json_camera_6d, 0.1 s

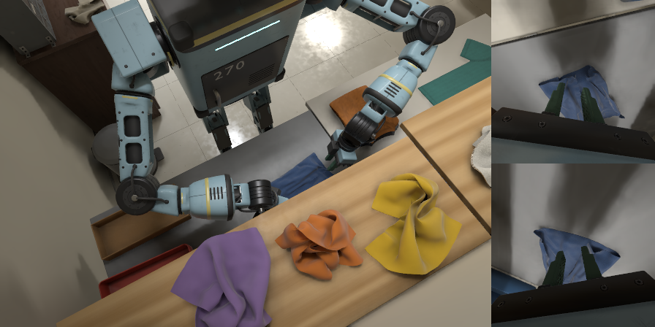R 109 143 996, 35 28 90, -88 -24 41, 30. L 292 -2 1045, -19 49 85, 6 87 -49, 30. Base. Camera 1045, -6 -37 -93
{"right": {"position": [0.109, 0.143, 0.996], "rotation": [-0.330, 0.929, -0.165, -0.879, -0.238, 0.414], "gripper": 0.030}, "left": {"position": [0.292, -0.002, 1.045], "rotation": [0.980, 0.043, 0.193, 0.058, 0.871, -0.488], "gripper": 0.030}, "base": [0.000, 0.000, 0.000]}

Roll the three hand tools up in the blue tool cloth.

{"right": {"position": [0.114, 0.146, 0.994], "rotation": [-0.237, 0.936, -0.259, -0.914, -0.125, 0.386], "gripper": 0.030}, "left": {"position": [0.291, 0.000, 1.044], "rotation": [0.985, 0.153, 0.084, -0.090, 0.859, -0.505], "gripper": 0.030}, "base": [0.000, 0.000, 0.000]}
